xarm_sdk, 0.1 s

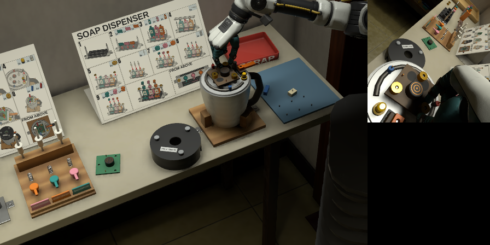R 454 -384 1003, 0 -1 -100, 77 63 -1, 7, tips 16 31 124, 16 63 125, 7 43 64, -9 41 58, -22 41 52. Base. Camera 206 1011 2150, 19 -69 -70, -98 -20 -7
arm.set_servo_cartesian([453.9, -384.3, 1002.8, -179.6, 0.1, 129.2])
arm.set_gripper_position(63)
arm.move_thumb(16.2, 31.3, 124.1)
arm.move_index(15.7, 63.4, 124.7)
arm.move_middle(6.6, 43.3, 63.9)
arm.move_ring(-9.1, 40.7, 57.6)
arm.move_little(-22.0, 40.7, 52.4)
base.move(0.0, 0.0, 0.0)

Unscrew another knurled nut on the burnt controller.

arm.set_servo_cartesian([453.3, -382.8, 1004.6, -180.1, 0.0, 105.4])
arm.set_gripper_position(58)
arm.move_thumb(16.3, 32.3, 123.9)
arm.move_index(15.6, 63.6, 124.6)
arm.move_middle(6.6, 43.3, 64.1)
arm.move_ring(-9.4, 41.1, 56.9)
arm.move_little(-21.2, 41.0, 51.9)
base.move(-0.2, 0.1, 0.0)
